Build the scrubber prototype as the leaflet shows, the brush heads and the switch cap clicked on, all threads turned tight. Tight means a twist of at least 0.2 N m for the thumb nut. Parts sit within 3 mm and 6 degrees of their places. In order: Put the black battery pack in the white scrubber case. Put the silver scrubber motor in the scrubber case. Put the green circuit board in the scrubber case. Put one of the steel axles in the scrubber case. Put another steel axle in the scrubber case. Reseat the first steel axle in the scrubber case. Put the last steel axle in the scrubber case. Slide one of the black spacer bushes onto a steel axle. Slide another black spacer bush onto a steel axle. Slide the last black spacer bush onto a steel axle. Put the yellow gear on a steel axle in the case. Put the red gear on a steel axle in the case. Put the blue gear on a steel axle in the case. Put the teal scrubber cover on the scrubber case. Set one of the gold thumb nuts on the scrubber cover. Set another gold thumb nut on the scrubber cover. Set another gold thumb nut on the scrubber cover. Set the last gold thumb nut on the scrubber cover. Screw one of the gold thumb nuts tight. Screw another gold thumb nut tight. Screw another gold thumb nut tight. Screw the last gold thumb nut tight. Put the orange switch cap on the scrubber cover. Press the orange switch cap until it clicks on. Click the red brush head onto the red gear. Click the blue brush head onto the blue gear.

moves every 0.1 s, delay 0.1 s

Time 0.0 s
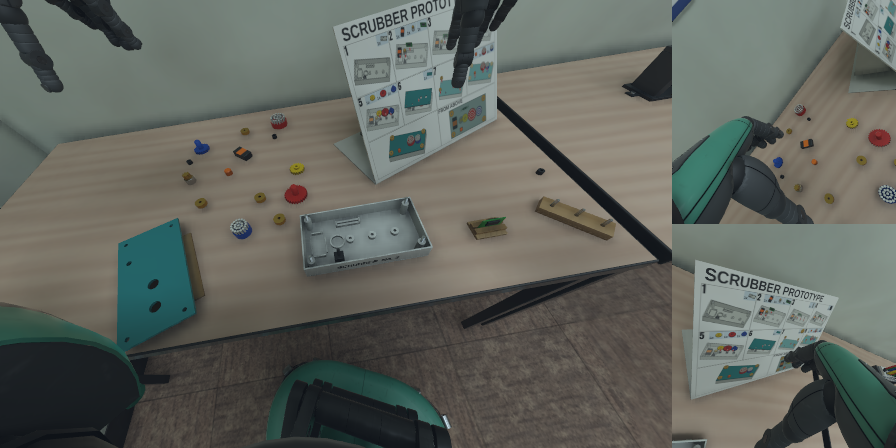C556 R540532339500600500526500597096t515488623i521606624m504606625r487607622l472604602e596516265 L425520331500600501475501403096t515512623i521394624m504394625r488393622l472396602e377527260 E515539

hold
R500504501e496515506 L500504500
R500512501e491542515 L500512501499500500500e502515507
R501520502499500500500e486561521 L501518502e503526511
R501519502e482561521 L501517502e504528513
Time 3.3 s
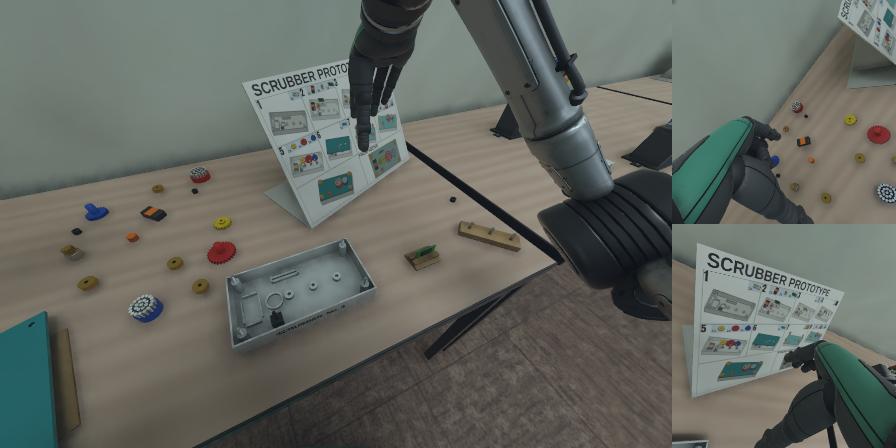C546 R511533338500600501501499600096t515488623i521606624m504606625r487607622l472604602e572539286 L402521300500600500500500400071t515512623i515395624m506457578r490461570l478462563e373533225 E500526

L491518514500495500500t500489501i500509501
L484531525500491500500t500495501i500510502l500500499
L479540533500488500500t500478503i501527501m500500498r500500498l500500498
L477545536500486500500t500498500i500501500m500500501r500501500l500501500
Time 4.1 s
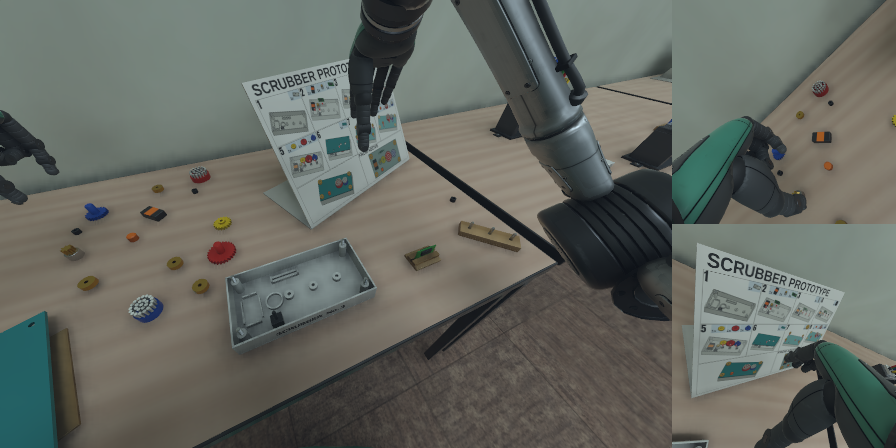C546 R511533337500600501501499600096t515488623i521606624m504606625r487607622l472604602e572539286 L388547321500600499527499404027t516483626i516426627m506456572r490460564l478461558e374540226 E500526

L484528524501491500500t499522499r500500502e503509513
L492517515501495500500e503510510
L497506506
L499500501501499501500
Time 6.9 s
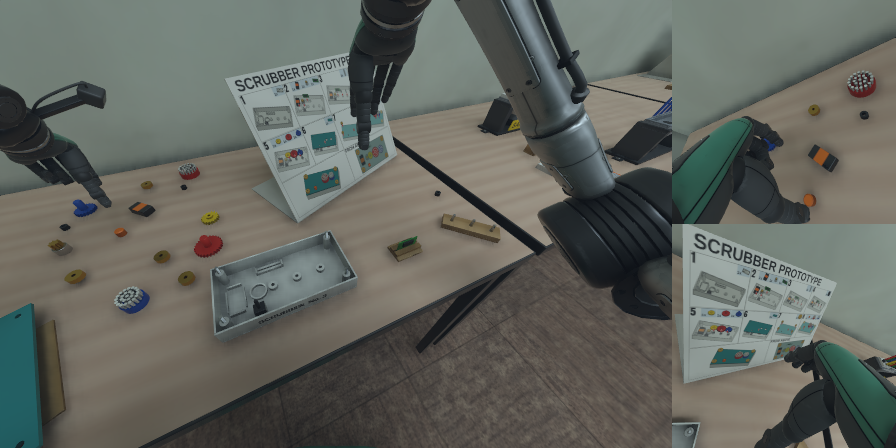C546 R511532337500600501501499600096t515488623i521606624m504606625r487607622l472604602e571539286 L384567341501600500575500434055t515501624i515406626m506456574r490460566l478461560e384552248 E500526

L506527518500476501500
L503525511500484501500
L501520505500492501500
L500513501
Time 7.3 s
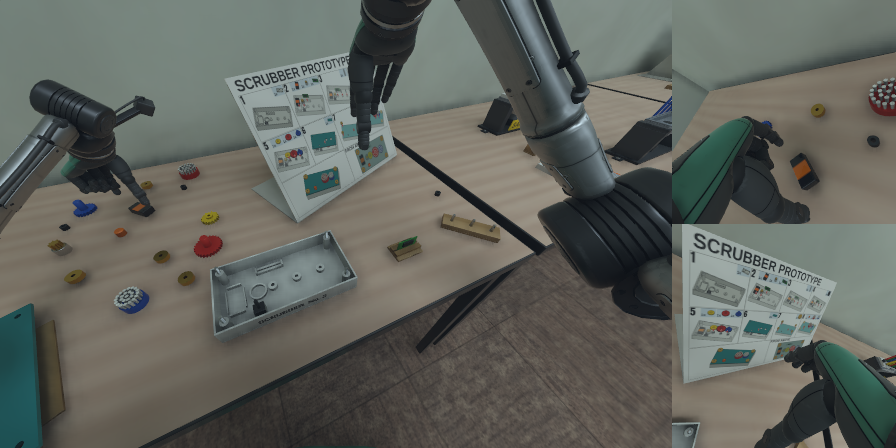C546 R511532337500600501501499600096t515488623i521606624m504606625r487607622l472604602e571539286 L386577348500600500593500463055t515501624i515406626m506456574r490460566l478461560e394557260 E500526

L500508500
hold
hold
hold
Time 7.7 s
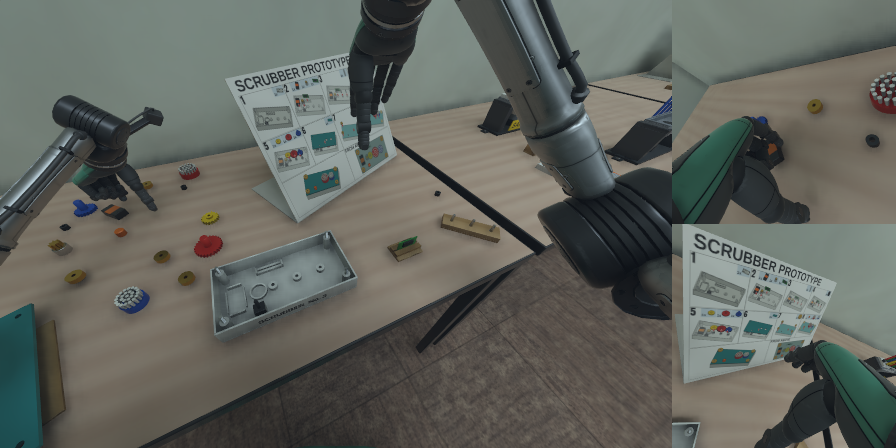C546 R511532337500600501501499600096t515488623i521606624m504606625r487607622l472604602e571539286 L386581349500600500594500465055t515501624i515406626m506456574r490460566l478461560e394558260 E500526

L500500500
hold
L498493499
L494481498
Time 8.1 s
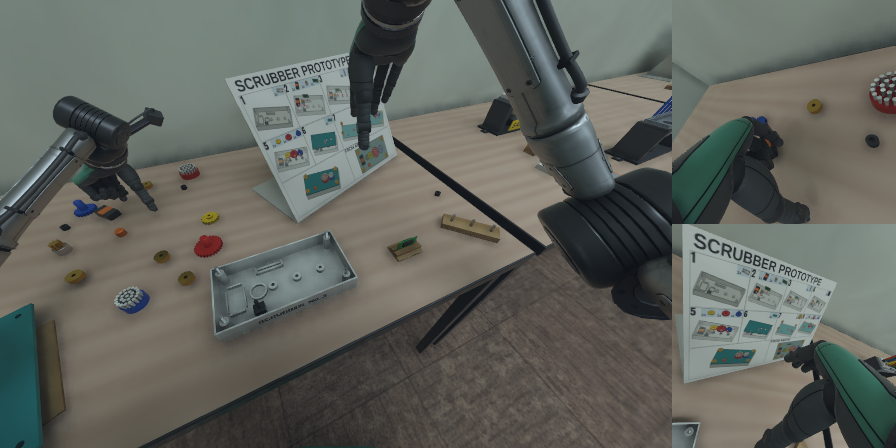C546 R511532337500600501501499600096t515488623i521606624m504606625r487607622l472604602e571539286 L386581349499600500594500465055t515501624i515406626m506456574r490460566l478461560e395558260 E500526

L483476497
L466481494500502499500
L460494493e485490487
L466509494500502500500
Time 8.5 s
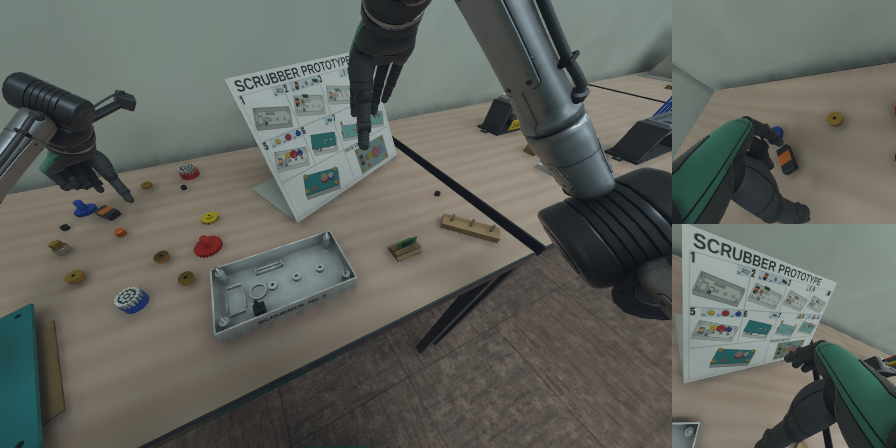C546 R511532337499600501501499600096t515488623i521606624m504606625r487607622l472604602e571539286 L376573347500600500593500464055t515501624i515406626m506456574r490460566l478461560e392555259 E500526

L479517496
L490516498
L497512499
L500508500
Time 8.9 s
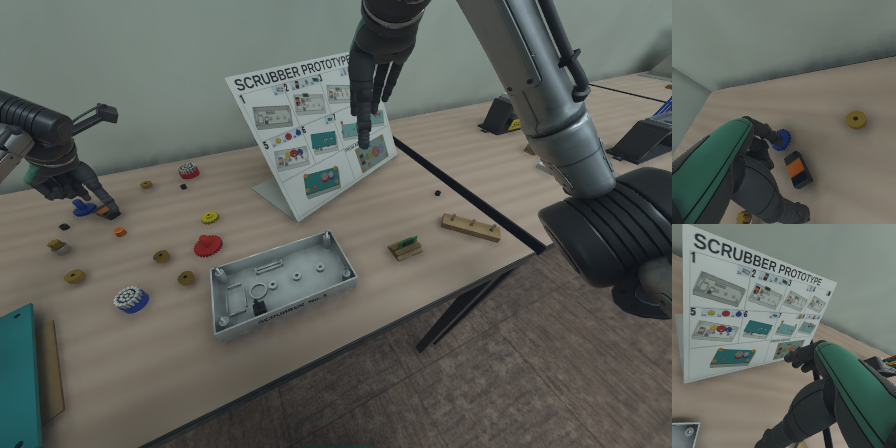C546 R511532337500600501501499600096t515488623i521606624m504606625r487607622l472604602e571539286 L368579346500600499593500463055t515501624i515406626m506456574r490460566l478461560e388554254 E500526

L500504500
hold
hold
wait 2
L498501500500499500500
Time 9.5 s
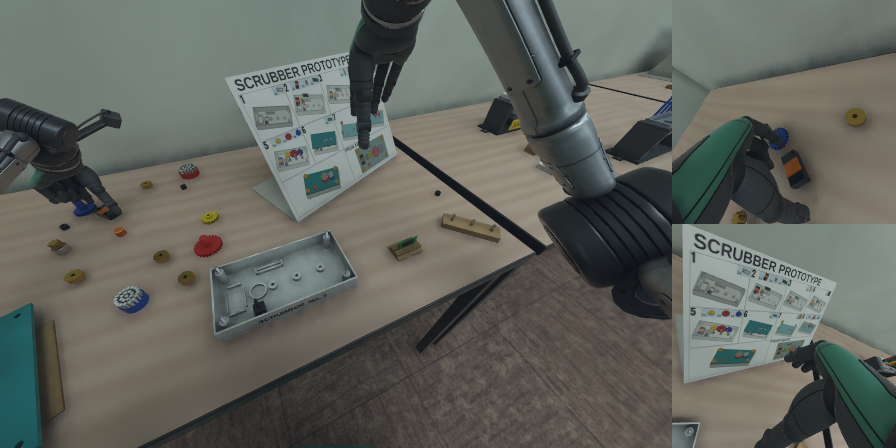C546 R511532337500600501501499600096t515488623i521606624m504606625r487607622l472604602e571539286 L368581346500600500593500463055t515501624i515406626m506456574r490460566l478461560e389555254 E500526

L495502501
L495501501500499500500
L497500501
L498500501501499500500
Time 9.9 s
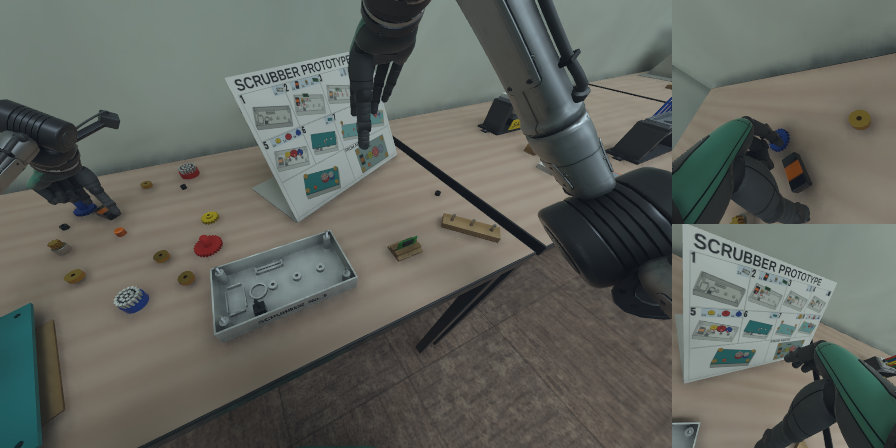C546 R511532337500600501501499600096t515488623i521606624m504606625r487607622l472604602e571539286 L367582346500600500593500464055t515501624i515406626m506456574r490460566l478461560e389555254 E500526

hold
hold
hold
L500503499t500495500i500504500
L500507499
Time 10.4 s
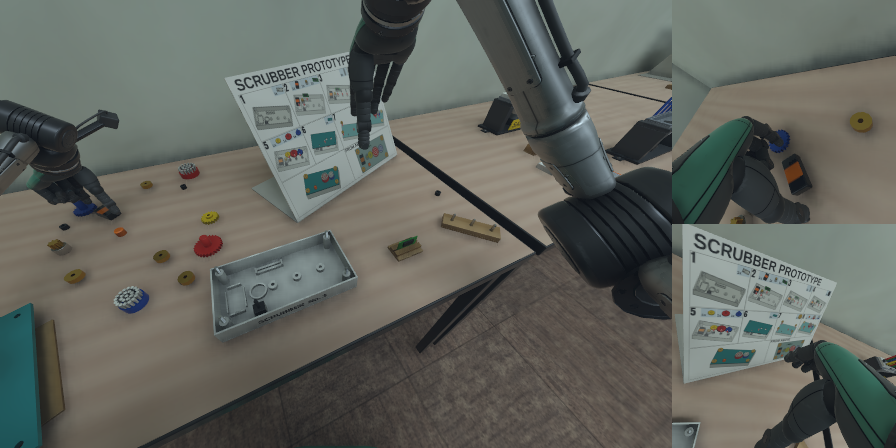C546 R511532337500600501501499600096t515488623i521606624m504606625r487607622l472604602e571539286 L366582347500600500594500465054t515501624i515406626m506456574r490460566l478461560e389555254 E500526

L500508499i500504500
L500506500t500496500i500504500
L500504500t500496500i500504500
Lt500496500i500504500
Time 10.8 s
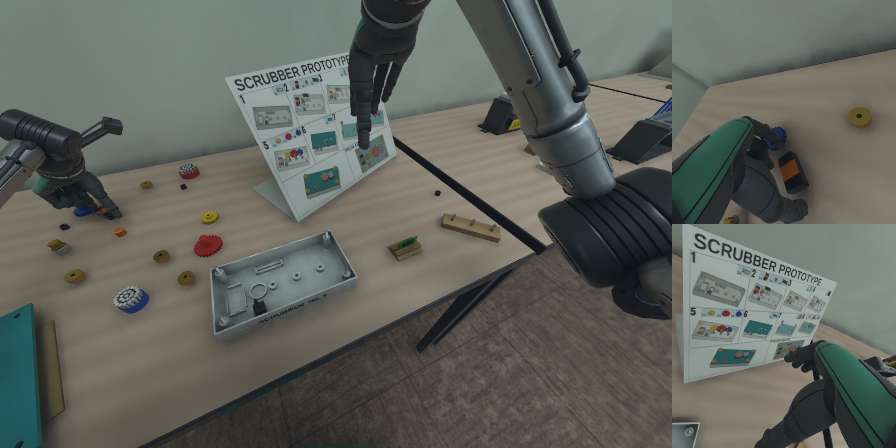C546 R511532337500600501501499600096t515488623i521606624m504606625r487607622l472604602e571539286 L366585347500600500594500465046t515495624i515412626m506456574r490460566l478461560e389556254 E500526

Lt500496500i500504500
Lt500496500i500504500
Lt500496500i500504500
Lt500496500i500504500
Lt500496500i500505500
Lt500497500i500505500
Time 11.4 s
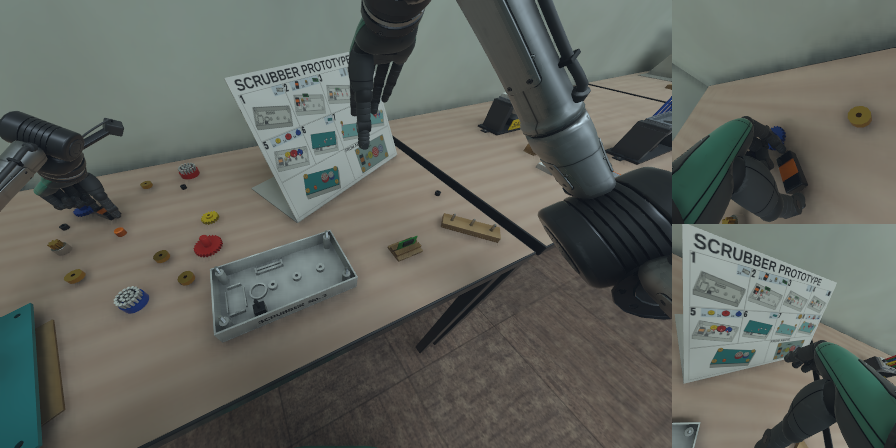C546 R511532337500600501501499600096t515488623i521606624m504606625r487607622l472604602e571539286 L366585347500600500594500465036t515488624i515419626m506456574r490460566l478461560e389556254 E500526

Lt500497500i500505500
Lt500496500i500505500
Lt500496500i500506500
Lt500498500i500503500
Lt501493499i501507498m500500498r500499498l501500498
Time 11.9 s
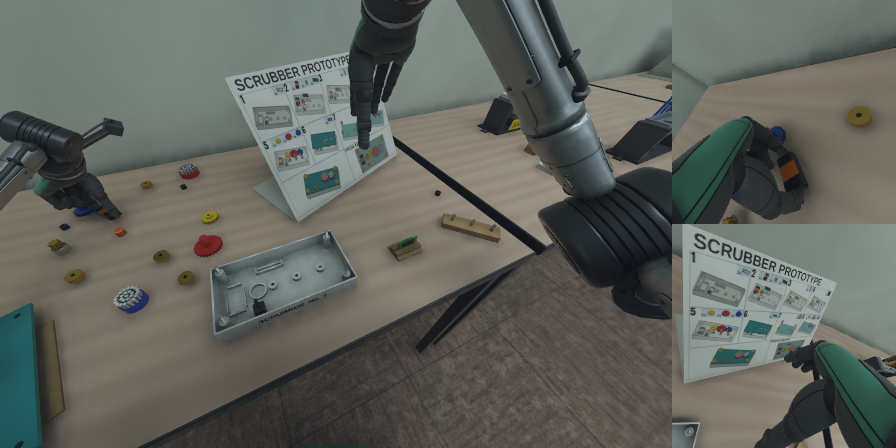C546 R511532337500600501501499600096t515488623i521606624m504606625r487607622l472604602e571539286 L366585347500600500594500465029t515485625i515425626m506456574r490460566l478461560e389556254 E500526

Lt501488498i501511497m500500497r500500497
Li501511498m500500497r500500497l501500497
Lt501488498i501512498m500500497r500500497
Lm500500497r500500497l501500497
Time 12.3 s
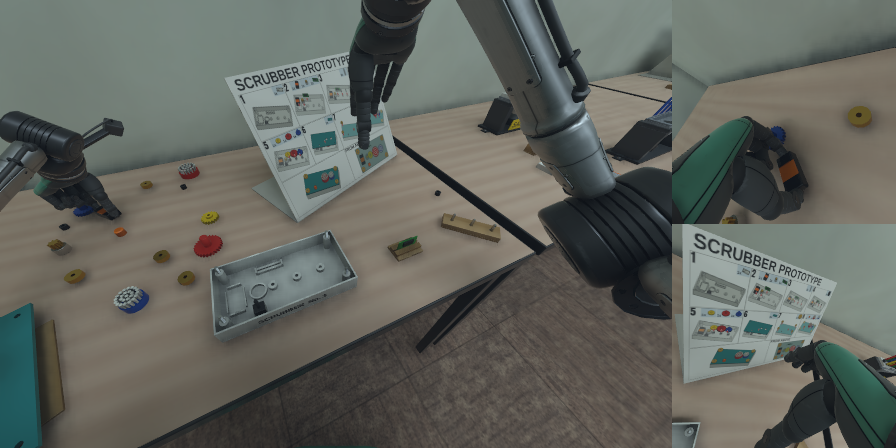C546 R511532337500600501501499600096t515488623i521606624m504606625r487607622l472604602e571539286 L366585347500600500594500465028t515484624i515426625m506456571r490460563l479461557e389556254 E500526

Lm500500497r500500497
Lm500500497r500500497l500500498
Lm500500497r500499497l500500498
hold
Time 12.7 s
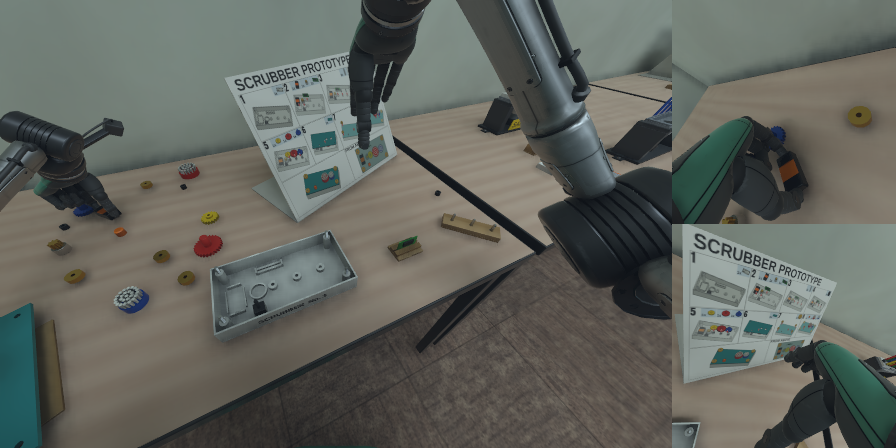C546 R511532337500600501501499600096t515488623i521606624m504606625r487607622l472604602e571539286 L366585347500600500594500465028t515484624i515426625m506456567r490460559l479461554e389556254 E500526

Lm500500497r500499498l500499498
hold
hold
L501491499m500499498r499499499l500499499
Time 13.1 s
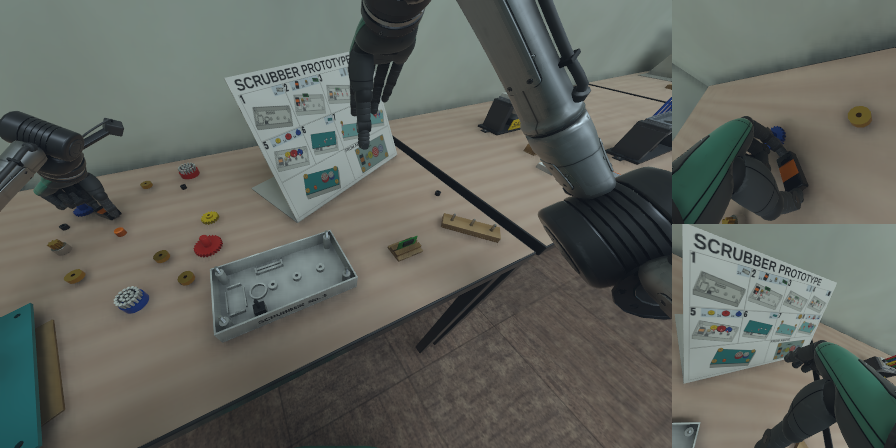C546 R511532337500600501501499600096t515488623i521606624m504606625r487607622l472604602e571539286 L366585347500600500594500465028t515484624i515426625m506456564r490459557l479460552e389556254 E500526

L500480499
L500472500
L500471500t500488498r500498499l500499500
L500475500
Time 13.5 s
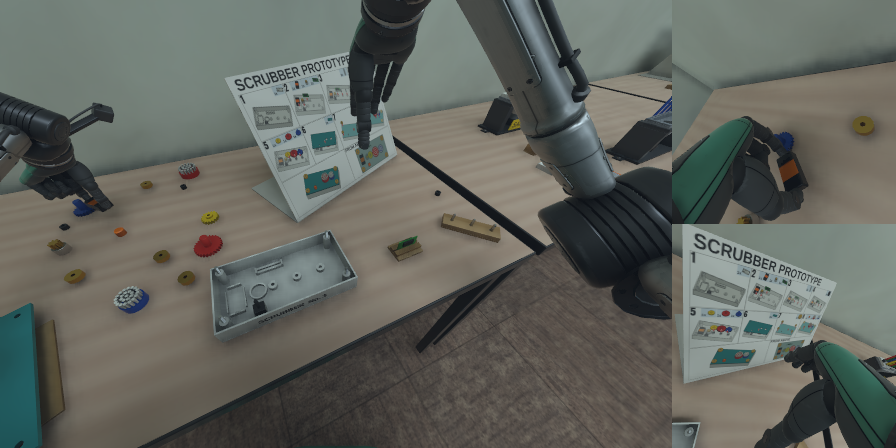C546 R511532337500600501501499600096t515488623i521606624m504606625r487607622l472604602e571539286 L366577347500600501594500465028t515484624i515426625m506455562r490458556l478459551e389554255 E500526

L500482500
L500489499
L500493500
L500496500
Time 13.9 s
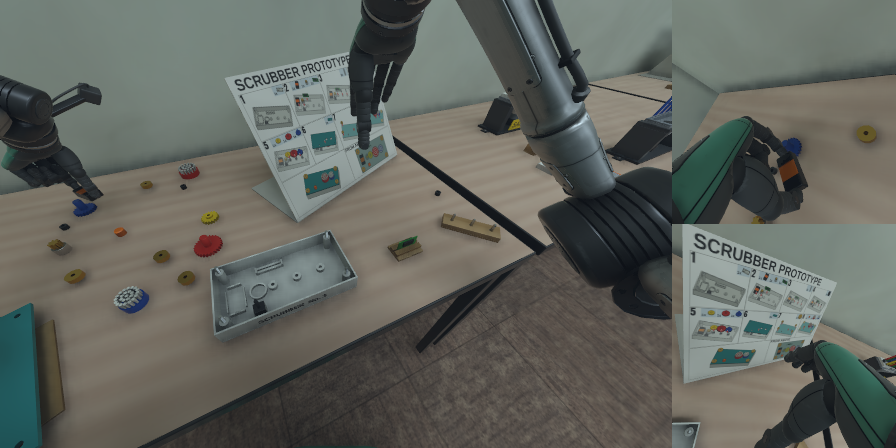C546 R511532337500600501501499600096t515488623i521606624m504606625r487607622l472604602e571539286 L366571347500600500594500465028t515484624i515426625m506455562r490457556l478458551e389552257 E500526

hold
L500499499
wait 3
Le496493498
Le493486496
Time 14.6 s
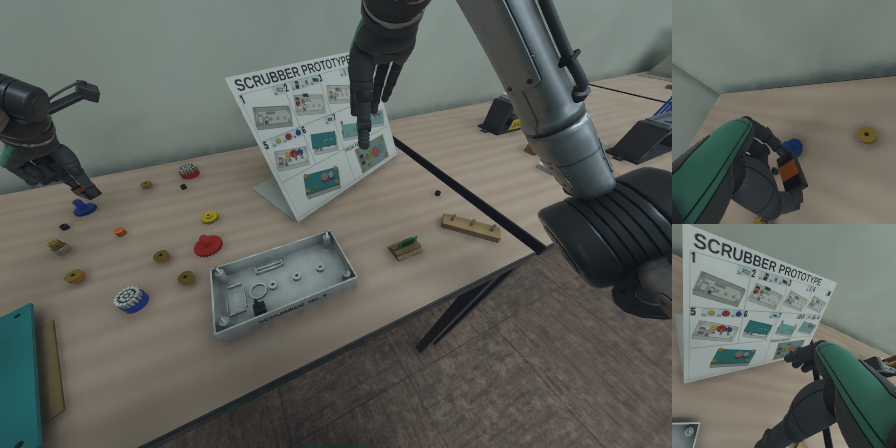C546 R511532337500600501501499600096t515488623i521606624m504606625r487607622l472604602e571539286 L366570347500600500594500465028t515484624i515426625m506455562r490457556l478458551e389551257 E500526

L500498500500500500500e491482495
Le491482495
L500500499e492483495
Le494484496
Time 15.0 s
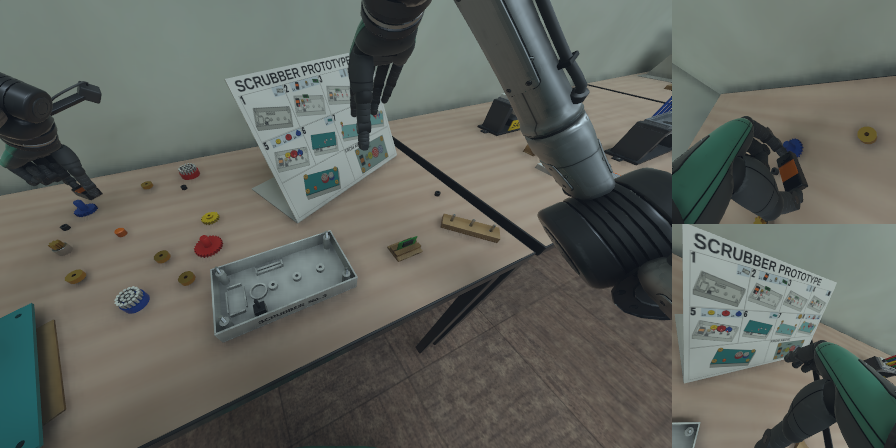C546 R511532337500600501501499600096t515488623i521606624m504606625r487607622l472604602e571539286 L366570347500600500594500465028t515484624i515426625m506455562r490457556l478458551e386545255 E500526

Le495483496
Le495484497
hold
L500500500e499495500
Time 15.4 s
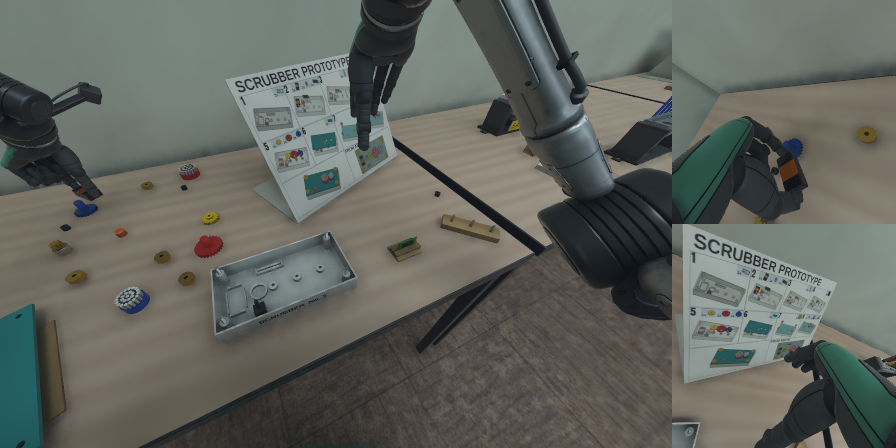C546 R511532337500600501501499600096t515488623i521606624m504606625r487607622l472604602e571539286 L366570347500600500594500465028t515484624i515426625m506455562r490457556l478458551e383538254 E500526

Le499496498
hold
hold
hold
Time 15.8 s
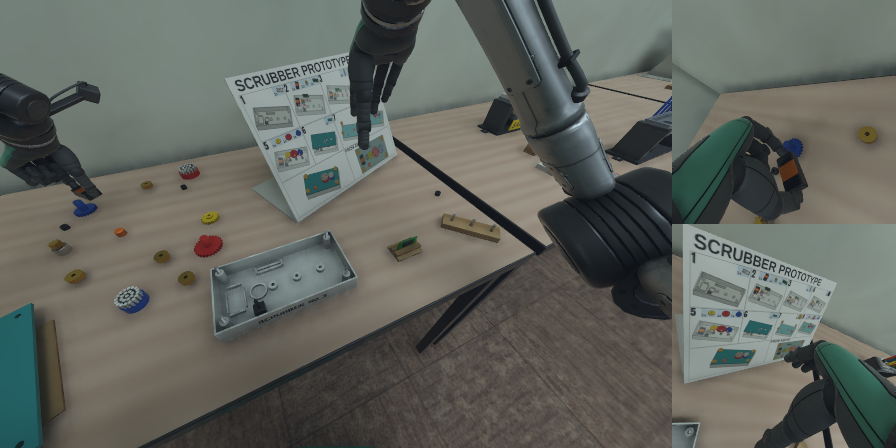C546 R511532337500600501501499600096t515488623i521606624m504606625r487607622l472604602e571539286 L366570347500600500594500465028t515484624i515426625m506455562r490457556l478458551e383536253 E500526

B503503501
B508510502
B514516504
B515518504
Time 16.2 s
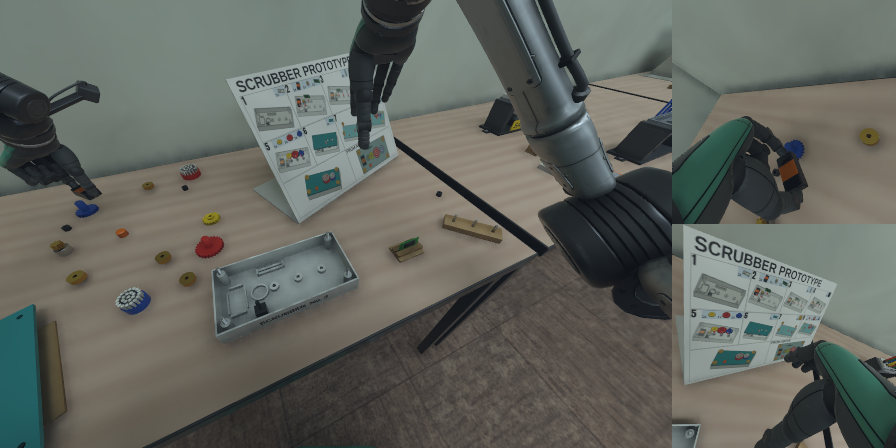C546 R510532337499600501501499600096t515488623i521606624m504606625r487607622l472604602e571539287 L366569347499600501594501465028t515484624i515426625m506455562r490457556l478458551e382537254 E500526

B511512503
hold
hold
hold
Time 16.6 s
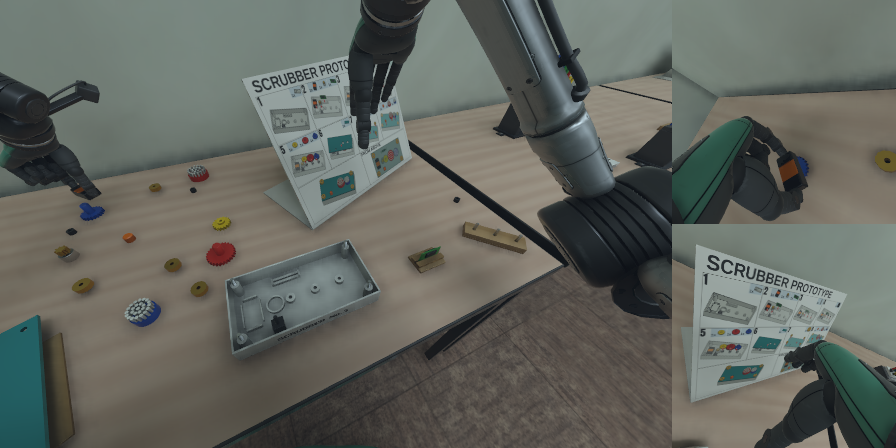C547 R511532337500600500501500600096t515488623i521606624m504606625r487607622l472604602e572539286 L366571346500600500594500465028t515484624i515426625m506455562r490457556l478458551e384536252 E500526

hold
hold
hold
hold
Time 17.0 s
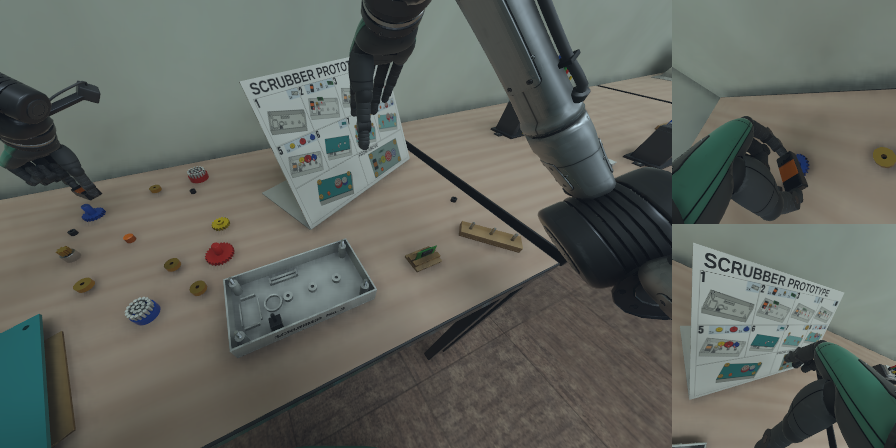C546 R511532337500600501501499600096t515488623i521606624m504606625r487607622l472604602e572539286 L366570347500600500594500465028t515484624i515426625m506455562r490457556l478458551e383536253 E500526

hold
hold
hold
L509500498500509500500
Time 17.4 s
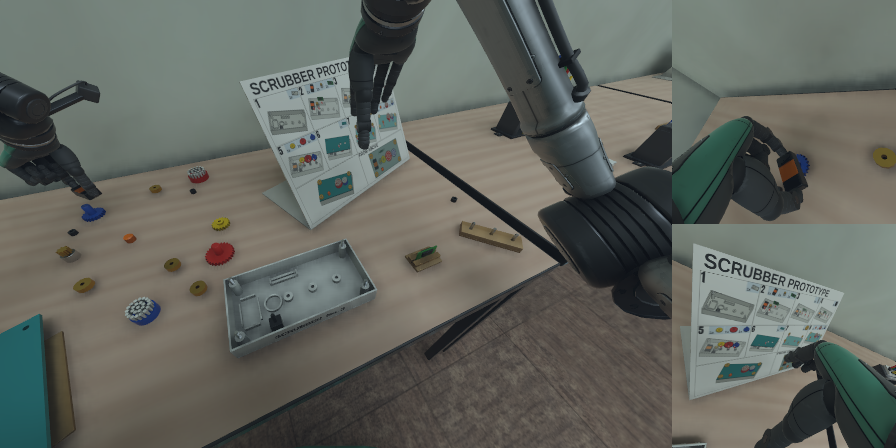C546 R511532337500600501501499600096t515488623i521606624m504606625r487607622l472604602e571539286 L366570347500600500594500465028t515484624i515426625m506455562r490457556l478458551e383536253 E500526

L519499496500518500500
L527499494500526500500
L532499493500531499500
L534500493500534499500
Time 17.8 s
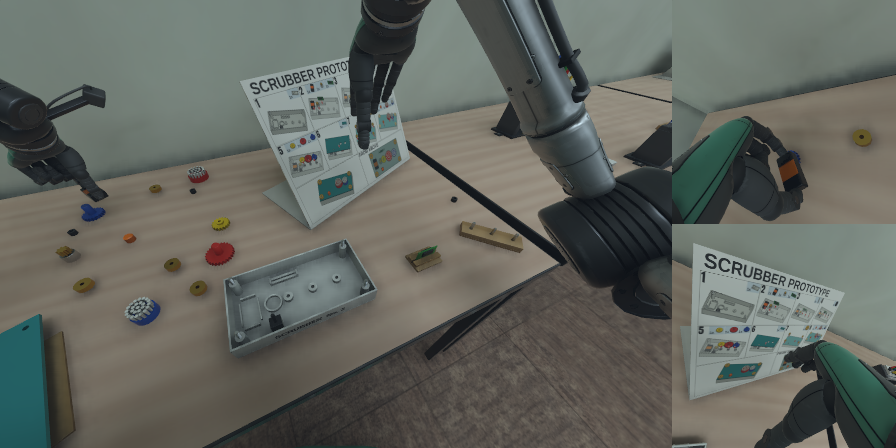C546 R511532337500600501501499600096t515488623i521606624m504606625r487607622l472604602e571539286 L373570345499600500583501445028t515484624i515426625m506455562r490457556l478458551e380536248 E500526

L535500493500535499500
L535500493500535499500
L535499493500535499500
L535499493500535499500
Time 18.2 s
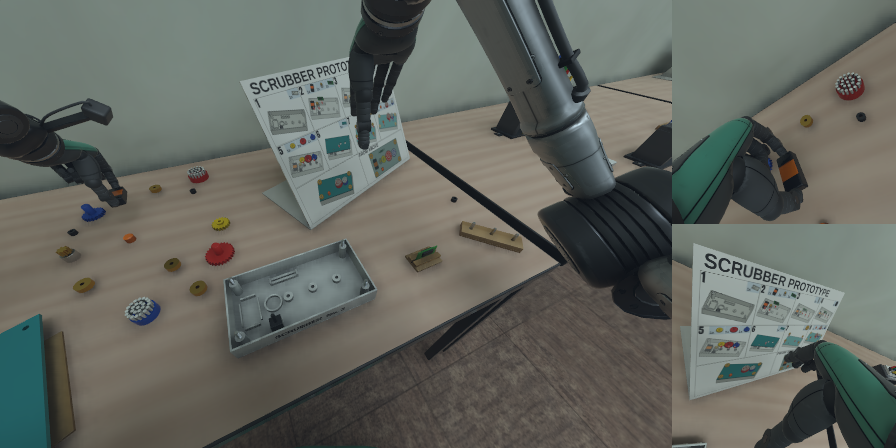C546 R511532337499600501501499600096t515488623i521606624m504606625r487607622l472604602e571539286 L387570343500600500547500412028t515484624i515426625m506455562r490457556l478458551e376535239 E500526

L535499493500535499500
L535500492500535499500
L535499491501535499500
L534499490501535499500
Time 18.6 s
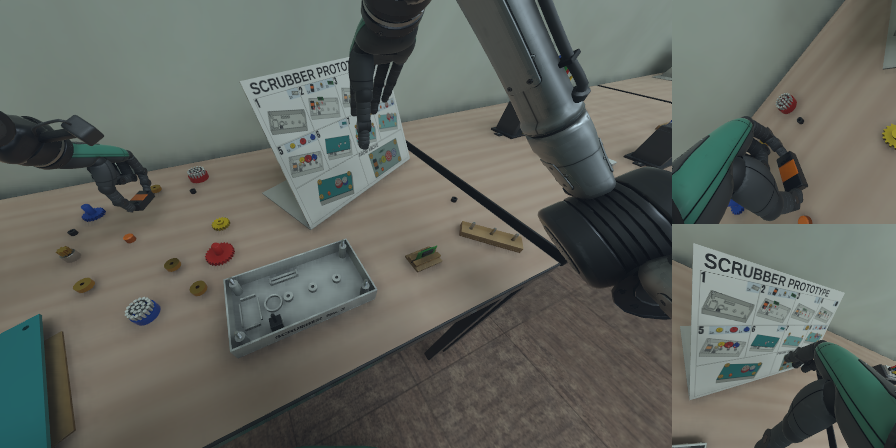C546 R511532337500600501501499600096t515488623i521606624m504606625r487607622l472604602e571539286 L402570339500600500498500400028t515484624i515426625m506455562r490457556l478458551e375534235 E500526

L533500488500534499500e501498504
L532500487500535499500
L531499485500535499500
L531499483500535499500
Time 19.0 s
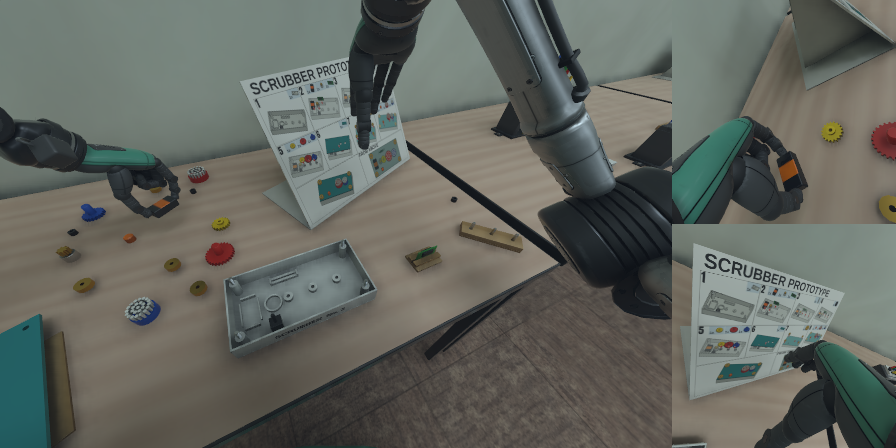C546 R511532337500600501501499600096t515488623i521606624m504606625r487607622l472604602e571539286 L416570335500600500450500413028t515484624i515426625m506455562r490457556l478458551e375534236 E500526

L530499481500535500500
L529500479500535500500
L529499478499535499500
L528499476499535499500t502489499
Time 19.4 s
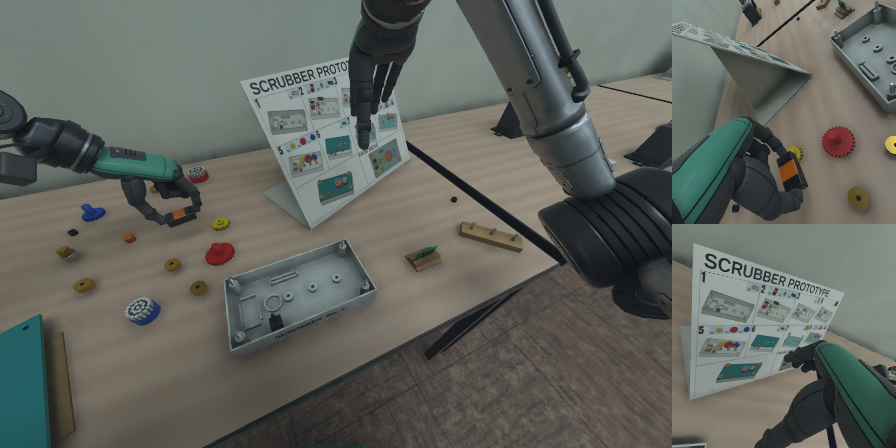C546 R511532337500600501501499600096t515488623i521606624m504606625r487607622l472604602e571539286 L428570327499600501414500448028t515484624i515426625m506455562r490457556l478458551e377536240 E500526

L527500474499535500500
L526500472499534500500e507504515
L526499472499534499500e508503516
L526499472500535499500
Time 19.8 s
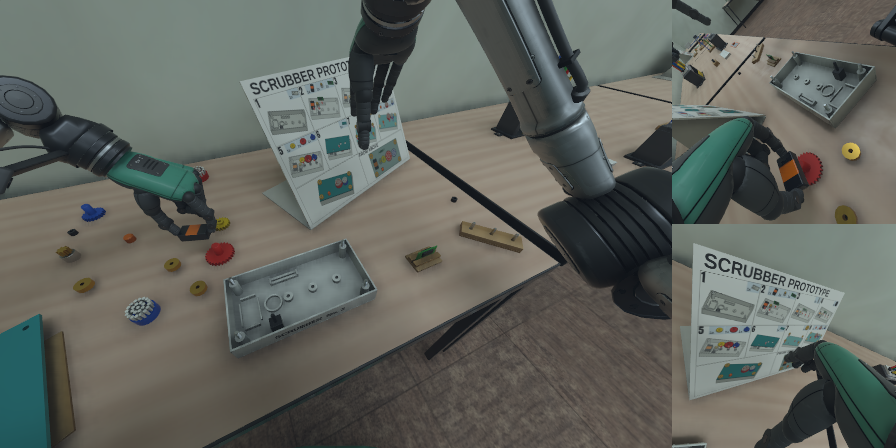C546 R511532337500600501501499600096t515488623i521606624m504606625r487607622l472604602e571539286 L440570316500600500400500496028t516484624i515426625m506455562r490457556l478458551e380539246 E500526

L526499472500535500500
L526500473499534500500
L527499473499534500500t500488498
L527499472499535500500
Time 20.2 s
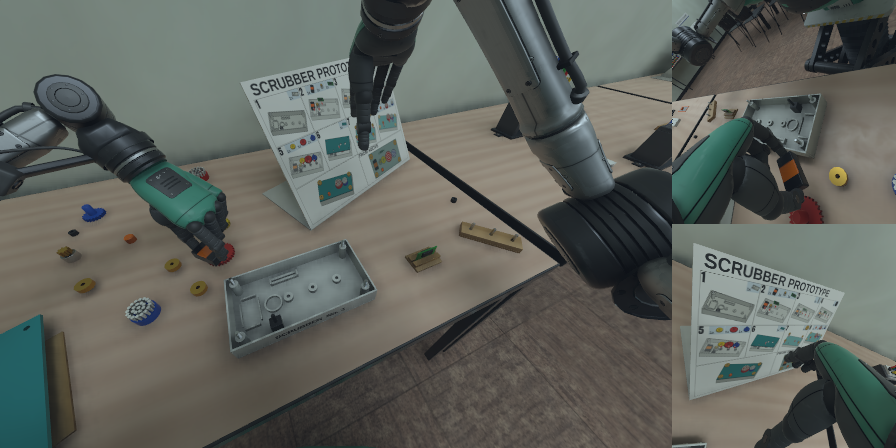C546 R511533337500600501501499600096t515488623i521606624m504606625r487607622l472604602e571539286 L451570305500600500411500545028t516484624i515426625m506455562r490457556l478458551e384542253 E500526

L526500472500534500500e517504523
L523502475500531500500
L521504478500528500500
L515509484499520500500
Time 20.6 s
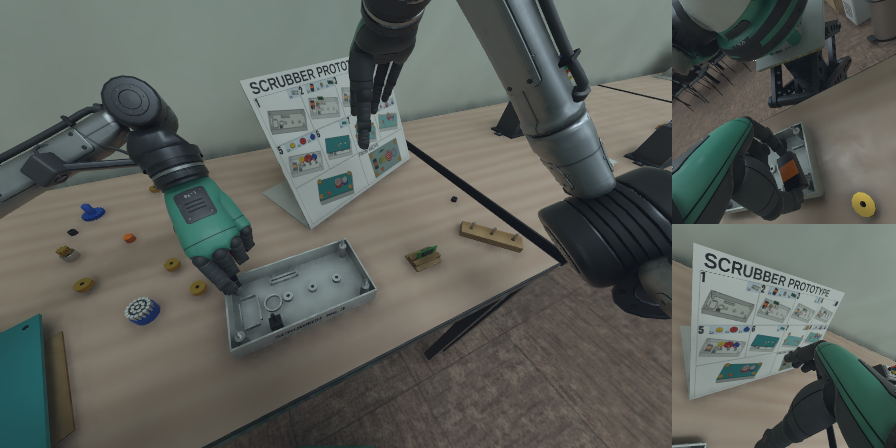C546 R511532337500600501501499600096t515488623i521606624m504606625r487607622l472604602e571539286 L461570293500600501443500582028t515484624i515426625m506455562r490457556l478458551e391544262 E500526

L509513490499511500500
L503512496
L501508499500501500500
L500503500
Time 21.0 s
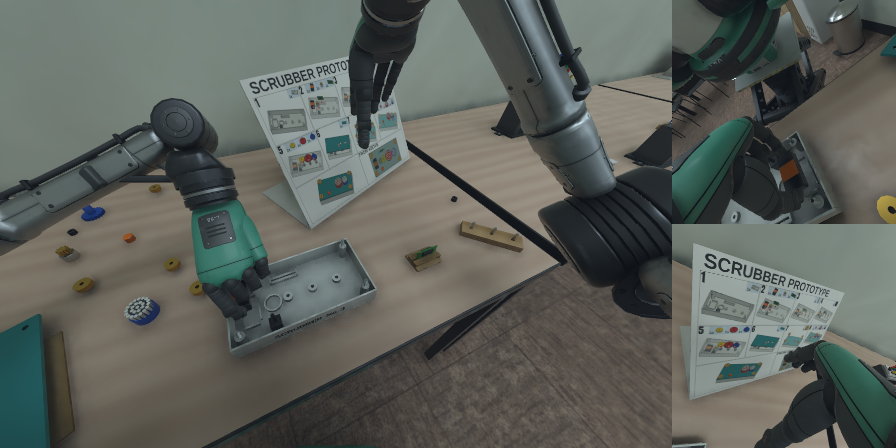C546 R511532337500600501501499600096t515488623i521606624m504606625r487607622l472604602e571539286 L466575288500600500460500592028t515484624i515426625m506455562r490457556l478458551e395547266 E500526

L500501499
hold
hold
hold
L502506499
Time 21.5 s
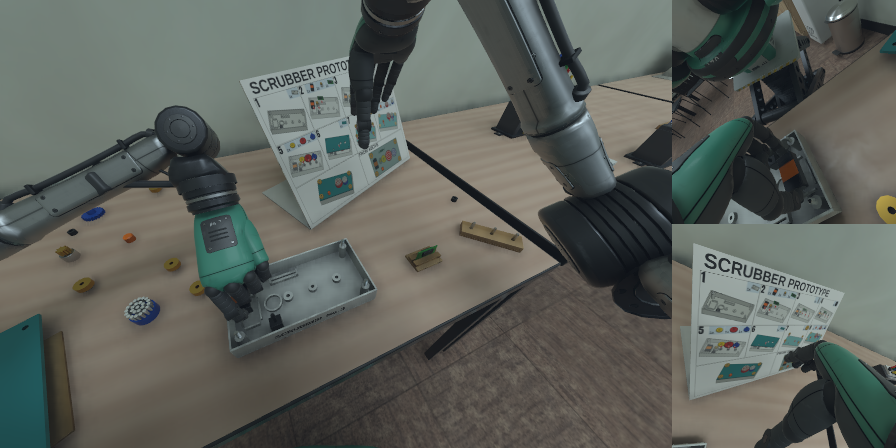C546 R511532337500600501501499600096t515488623i521606624m504606625r487607622l472604602e571539286 L466576288500600500460500592028t515484624i515426625m506455562r490457556l478458551e395547266 E500526

L503512497
L502513497
L501510499
L500506500
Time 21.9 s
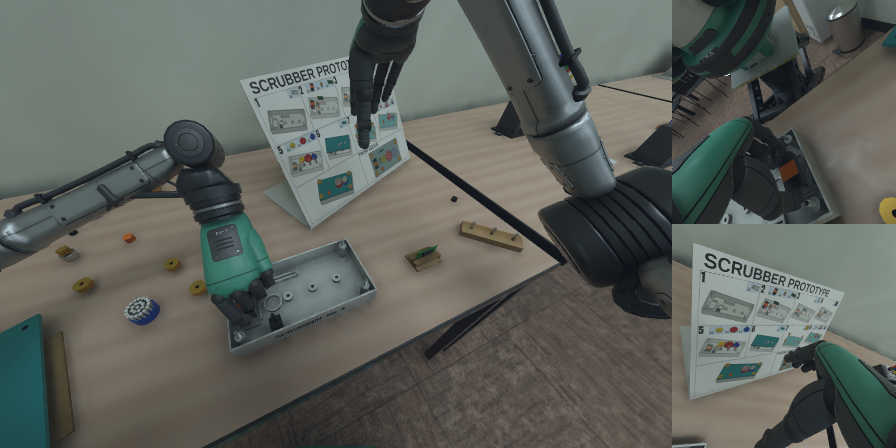C546 R511532337500600501501499600096t515488623i521606624m504606625r487607622l472604602e571539286 L467580287500600500460500592028t515484624i515426625m506455562r490457556l478458551e395549265 E500526

L500504500
L500502499
hold
L500500500
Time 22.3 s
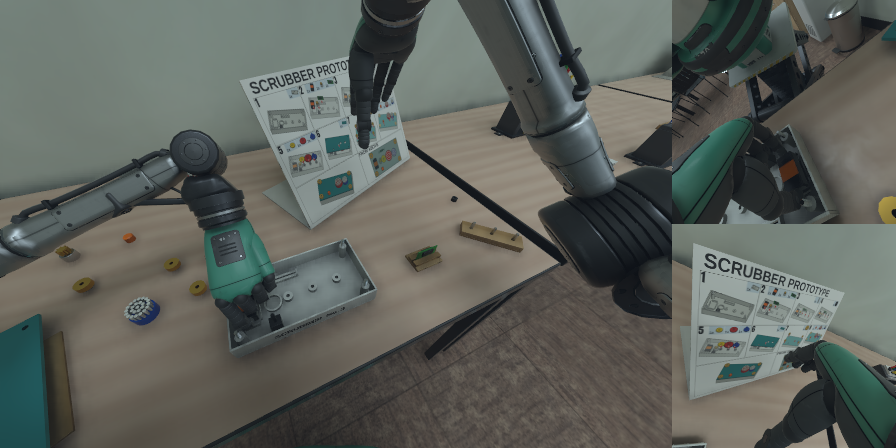C546 R511532337500600501501499600096t515488623i521606624m504606625r487607622l472604602e571539286 L467582288500600500460500592028t515484624i515426625m506455562r490457556l478458551e395549265 E500526

hold
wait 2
L501499499
L501499499500501500500
Lt499488498
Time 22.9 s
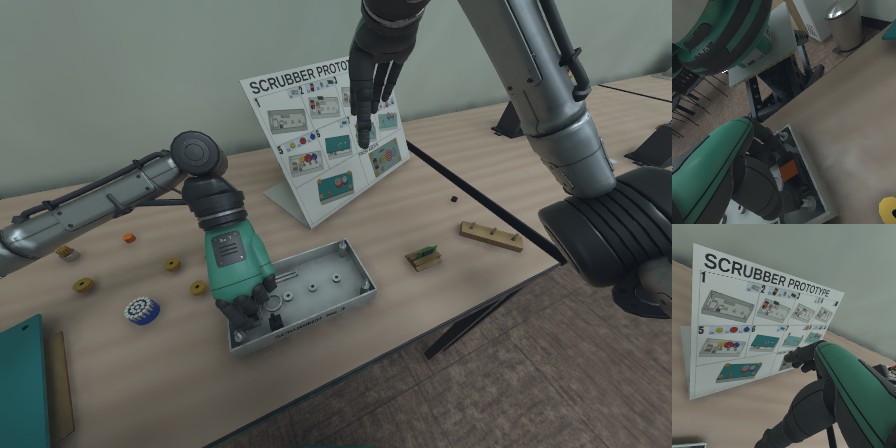C546 R511532337500600501501499600096t515488623i521606624m504606625r487607622l472604602e571539286 L467582287500600500460500592028t515484624i515426625m506455562r490457556l478458551e395549265 E500526

hold
hold
hold
L499500499
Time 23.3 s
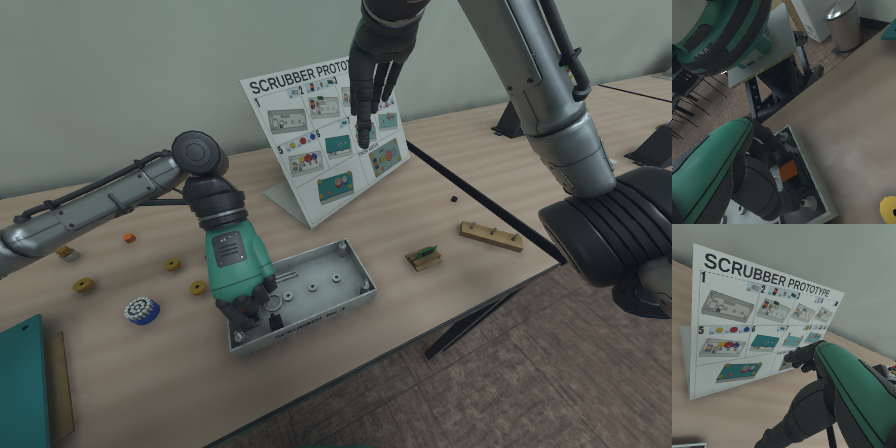C546 R511532337500600501501499600096t515488623i521606624m504606625r487607622l472604602e571539286 L467582287500600500461500592028t514484624i515426625m506455562r490457556l478458551e395550265 E500526

L499501499
L500502500
L500502500
L500502500t502488498
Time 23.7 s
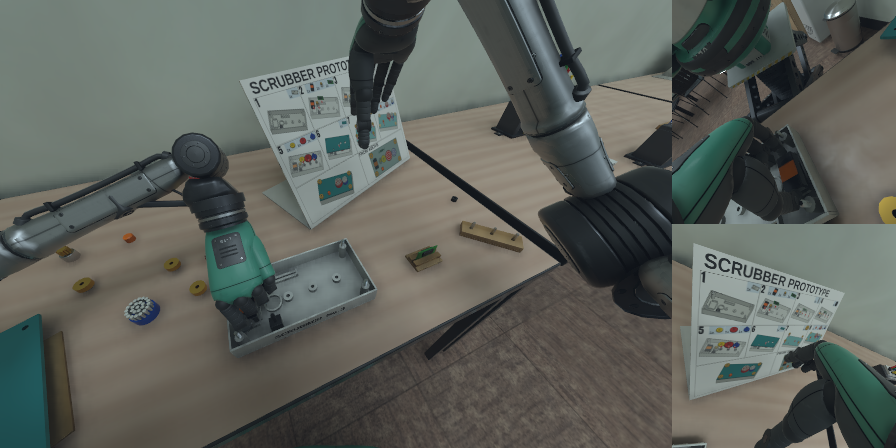C546 R511532337500600501501499600096t515488623i521606624m504606625r487607622l472604602e571539286 L467583287500600500461500592028t514484624i515426625m506455562r490457556l478458551e395550265 E500526

L500502499
L500502500
L500501500
L500501500500499500500
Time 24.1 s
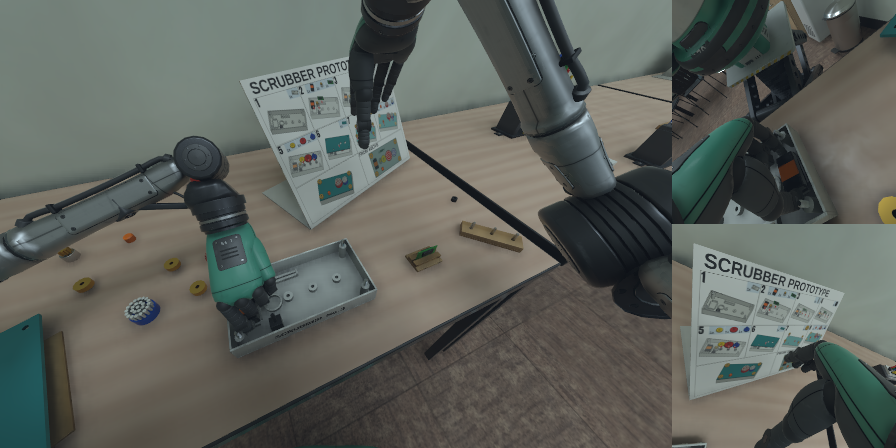C546 R511532337500600501501499600096t515488623i521606624m504606625r487607622l472604602e571539286 L467584287500600500461500592028t515484624i515426625m506455562r490457556l478458551e395550264 E500526

hold
hold
hold
L499500499500499500500
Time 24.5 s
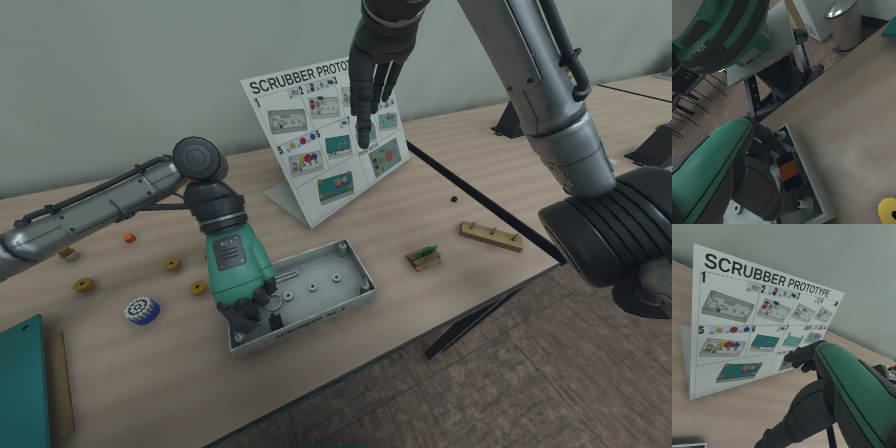C546 R511532337500600501501499600096t515488623i521606624m504606625r487607622l472604602e571539286 L467584287500600500460500592028t515484624i515426625m506455562r490457556l478458551e395550264 E500526

hold
hold
hold
hold
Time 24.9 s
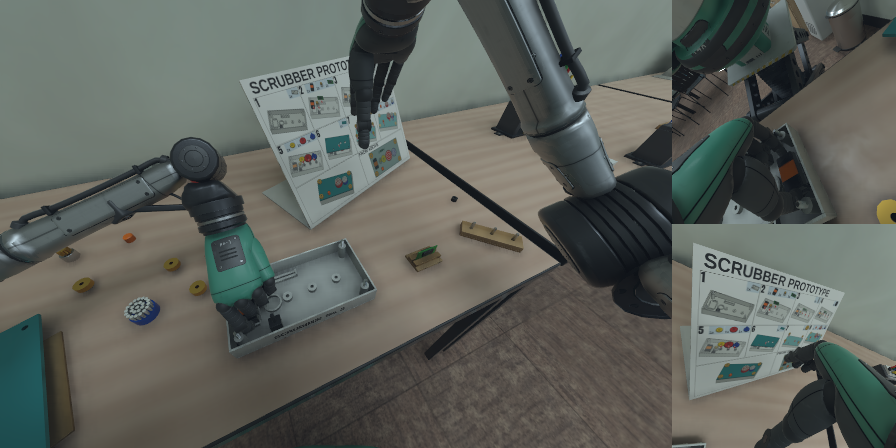C546 R511532337500600501501499600096t515488623i521606624m504606625r487607622l472604602e571539286 L466584287500600500460500591028t515484624i515426625m506455562r490457556l478458551e394550264 E500526

hold
hold
L500500500
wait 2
L500500500
hold
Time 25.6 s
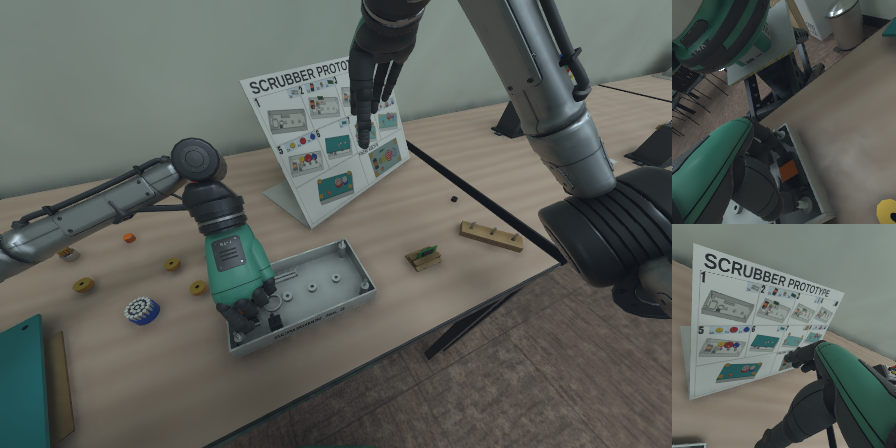C546 R511532337500600501501499600096t515488623i521606624m504606625r487607622l472604602e571539286 L466584287500600500460500591028t515484624i515426625m506455562r490457556l478458551e394550264 E500526

hold
Lt501491499i501509499
Lt500497500i500503500
Lt500501500i500499500
